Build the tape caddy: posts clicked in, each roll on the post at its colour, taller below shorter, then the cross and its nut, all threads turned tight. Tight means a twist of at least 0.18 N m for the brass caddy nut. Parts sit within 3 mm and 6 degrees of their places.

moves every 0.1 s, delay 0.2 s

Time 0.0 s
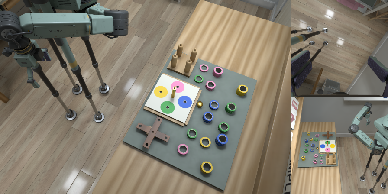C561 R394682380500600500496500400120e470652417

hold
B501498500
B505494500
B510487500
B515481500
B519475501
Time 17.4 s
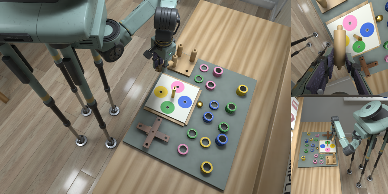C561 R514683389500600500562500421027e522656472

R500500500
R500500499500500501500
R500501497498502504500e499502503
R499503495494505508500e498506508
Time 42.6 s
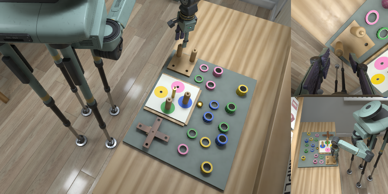C561 R543707442500600500531500405046e484668506

R500529500
R500519500
R500509500
hold
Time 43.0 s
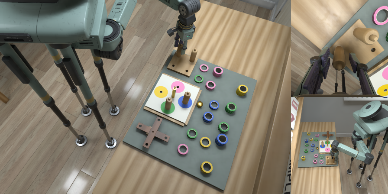C561 R543718442500600500531500405046e484674508

hold
hold
R500500500500500500460
R500500500500500500460
R500500500500500500460
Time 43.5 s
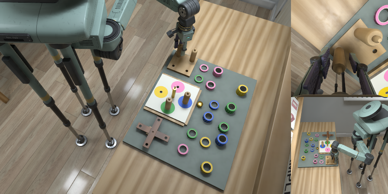C561 R543718442500600500531500405045e484675508

R500500500500500500461
hold
hold
hold
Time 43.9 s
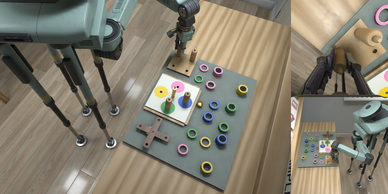C561 R543718442500600500531500405027e484675508

hold
R500495500
R500487500
R498484495
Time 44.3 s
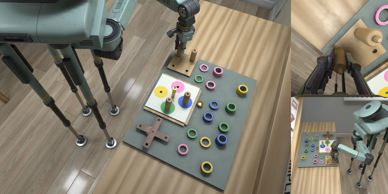C561 R543717442500600500531500405026e484674508

R494486486
R488491474e509485492
R481495460
R477497451
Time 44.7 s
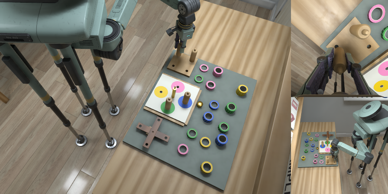C561 R540711434500600500531500405026e486670506

R476497448
R477497449
R477497448e534486474
R477498449e539492470
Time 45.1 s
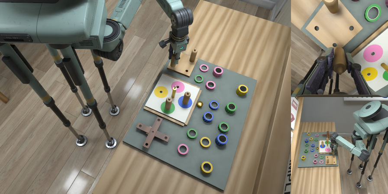C561 R531710415501600501531500405026e497661498

R477498448e544498465
R477498450e543499461
R479498454e540501459
R484501466e532507467
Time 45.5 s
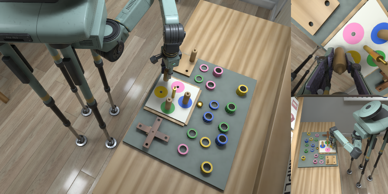C561 R521710394501600500531500405026e514658483

R493508484e518511484
R499509497e506509498
R500505500e501503501
hold
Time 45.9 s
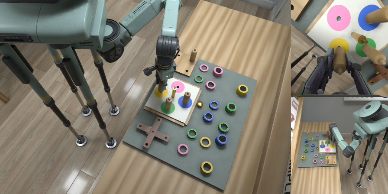C561 R517712385500600500531500405026e523661474

hold
hold
R501499501
R501499502
R501502502
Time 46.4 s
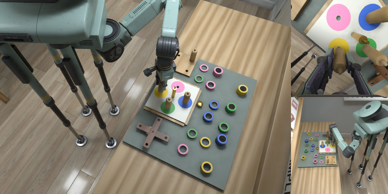C561 R517712385500600500531500405026e523661475

R500505501
R500504500
hold
hold
